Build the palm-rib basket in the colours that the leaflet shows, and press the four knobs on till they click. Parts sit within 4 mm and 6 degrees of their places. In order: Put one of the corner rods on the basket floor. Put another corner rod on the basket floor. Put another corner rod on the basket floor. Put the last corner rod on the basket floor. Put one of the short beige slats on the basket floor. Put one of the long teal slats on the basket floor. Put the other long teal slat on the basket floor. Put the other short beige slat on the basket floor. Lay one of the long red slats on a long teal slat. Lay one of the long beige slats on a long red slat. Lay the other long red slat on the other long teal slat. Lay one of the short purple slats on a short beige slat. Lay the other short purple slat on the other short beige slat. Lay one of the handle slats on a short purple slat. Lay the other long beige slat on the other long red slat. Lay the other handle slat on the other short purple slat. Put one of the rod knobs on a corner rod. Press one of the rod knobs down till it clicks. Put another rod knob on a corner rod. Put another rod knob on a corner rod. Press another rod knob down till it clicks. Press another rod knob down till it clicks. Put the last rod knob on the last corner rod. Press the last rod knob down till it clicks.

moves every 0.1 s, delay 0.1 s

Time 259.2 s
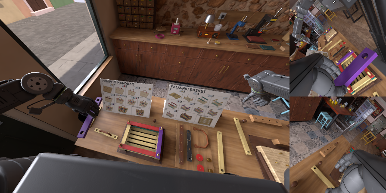C553 R654622333501600500600499490046t512509604i518569606m503568605r490569602l477571592e616548266 L434601301499600500402499518022t513479604i517444605m503445605r490445602l477448592e365554250

B495470465
B497484481
hold
hold
hold
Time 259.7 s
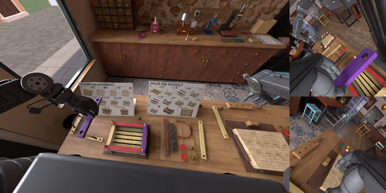C553 R653622334501600500600499490046t512509604i518569606m503568605r490569602l477571592e615547267 L433601302499600500402499518022t513479604i517444605m503445605r490445602l477448592e364554251

hold
hold
hold
hold
hold
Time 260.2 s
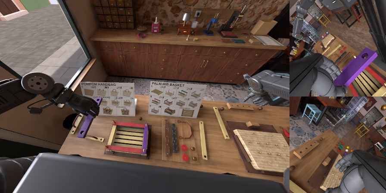C553 R655621334501600500600499490046t512509604i518569606m503568605r490569602l477571592e617548267 L435601302500600500402500518022t513479604i517444605m503445605r490445602l477448592e366554250

hold
hold
R499502499 L499502499
R501507498e499508501 L501507498t500489498e500507501
R501513498e500514501 L501513498e500514501
